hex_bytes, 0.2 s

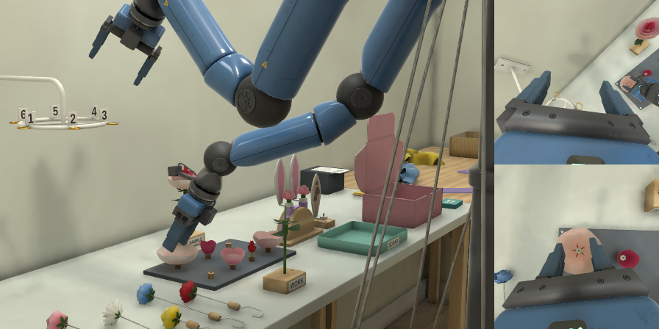R -158 444 1621, -46 87 19, 38 0 92, 48. L -267 51 1555, -51 72 47, 84 53 9, 94. Base. Camera 1296, 0 16 99, 100 0 0

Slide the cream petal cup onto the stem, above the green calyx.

7C080385F8008008007CA800800800800800800000800800800
